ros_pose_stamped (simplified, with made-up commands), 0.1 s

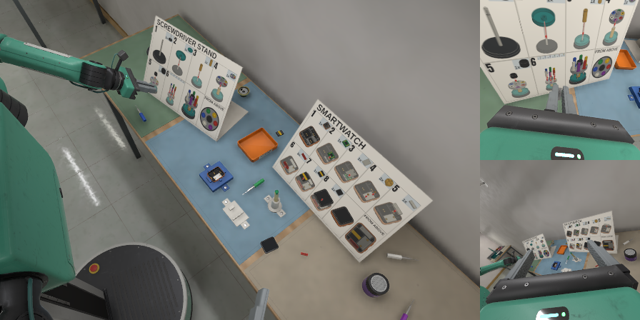R 493 -385 484, 62 76 -21, 67 -65 -37, 110. L 437 491 146, 77 5 -64, 5 -100 -1, 9. Base. Camera 389 -402 1021, 21 48 -85, 92 -40 1
right_pose: {position: {x: 0.4925, y: -0.3847, z: 0.4843}, orientation: {x: -0.753, y: -0.191, z: -0.506, w: 0.375}}
right_gripper: {position: 0.1100}
left_pose: {position: {x: 0.4366, y: 0.4914, z: 0.1459}, orientation: {x: -0.906, y: -0.021, z: -0.424, w: 0.015}}
left_gripper: {position: 0.0085}
base: {forward: 0.0000, left: 0.0000, turn_left: 0.000}

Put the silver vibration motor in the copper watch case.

right_pose: {position: {x: 0.4928, y: -0.3850, z: 0.4841}, orientation: {x: -0.753, y: -0.191, z: -0.507, w: 0.375}}
left_pose: {position: {x: 0.4578, y: 0.4321, z: 0.1450}, orientation: {x: -0.901, y: 0.095, z: -0.420, w: -0.044}}
left_gripper: {position: 0.0084}
